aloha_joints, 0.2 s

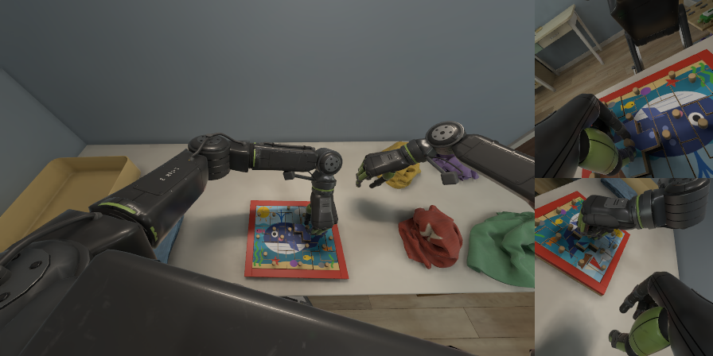R joints 82 50 -94 81 124 -68 -80, 486 -219 119, 1 1 -100, -17 99 1, 15, tips 15 26 125, 15 67 126, 6 44 74, -10 40 66, -21 39 60. L joints 70 3 -92 76 108 -86 -84, 326 -59 55, -4 13 -99, 93 38 2, 1, tips 15 -34 124, 16 -57 126, 7 -43 71, -10 -41 63, -21 -39 57. Torso joints 406. Base. Camera 95 15 605, 57 14 -81, 24 -97 0
[1.220, 0.056, -1.605, 1.333, 1.879, -1.499, -1.468, 0.01, 0.015, -0.034, 0.124, 0.016, -0.057, 0.126, 0.007, -0.043, 0.071, -0.010, -0.041, 0.063, -0.021, -0.039, 0.057, 1.430, 0.876, -1.641, 1.406, 2.161, -1.180, -1.398, 0.15, 0.015, 0.026, 0.125, 0.015, 0.067, 0.126, 0.006, 0.044, 0.074, -0.010, 0.040, 0.066, -0.021, 0.039, 0.060, 0.406, 0.000, 0.000, 0.000]

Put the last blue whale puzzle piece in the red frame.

[1.207, 0.050, -1.607, 1.310, 1.880, -1.502, -1.486, 0.00, 0.016, -0.037, 0.123, 0.017, -0.054, 0.125, 0.007, -0.044, 0.071, -0.010, -0.041, 0.064, -0.021, -0.039, 0.058, 1.430, 0.876, -1.641, 1.406, 2.161, -1.180, -1.398, 0.15, 0.015, 0.026, 0.125, 0.015, 0.068, 0.125, 0.006, 0.044, 0.074, -0.010, 0.040, 0.065, -0.021, 0.039, 0.059, 0.406, 0.000, 0.000, 0.000]
